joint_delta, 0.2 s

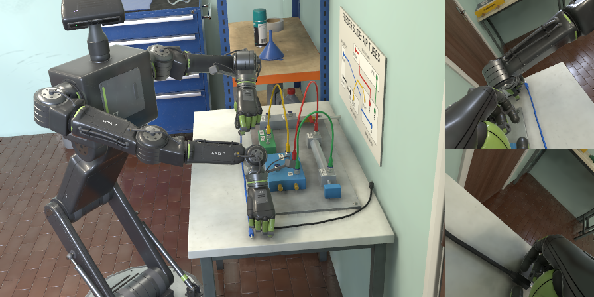R joints 70 -18 -82 26 37 -80 95, 609 34 817, -7 6 -100, 70 -71 -10, 10, tips 17 29 106, 18 65 107, 6 43 74, -10 40 66, -21 39 59. L joints 62 60 -48 120 88 -75 17, 414 176 1028, -15 -13 -98, -75 66 3, 11, tips 18 -28 107, 17 -66 108, 7 -44 74, -10 -41 66, -22 -39 60. Torso joints 426. Base. Camera 1440 -1067 1802, -59 67 -46, 77 63 -8

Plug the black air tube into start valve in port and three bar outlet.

R499498500495501503498494t500505500i500496501m500500500r500500499l500500499 L500499500499500500500499t500501500i500500500m500500500r500500500l500500500 B500500500
